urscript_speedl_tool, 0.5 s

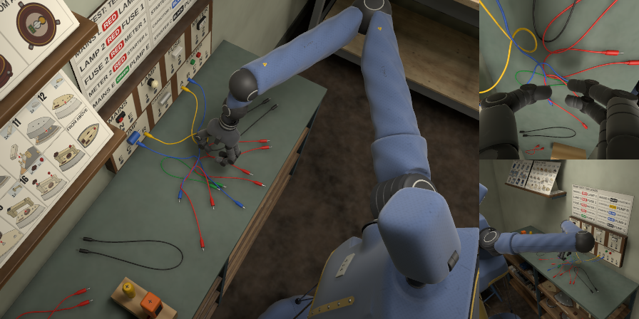R 12 1374 770, -22 97 -8, 86 16 -48, 22, tips 0 -23 159, 15 22 160, -15 21 160. Base. Camera 1489, 6 87 48, 100 -7 0

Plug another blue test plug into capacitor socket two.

speedl(in_tool([-0.179, 0.106, 0.050, -0.28, 0.19, -1.08]), a=5)
rq_move(218)
set_thumb([0.000, 0.000, 0.000])
set_index([0.000, 0.000, 0.000])
set_middle([0.000, 0.000, 0.000])
set_base([0.000, 0.000, 0.002])
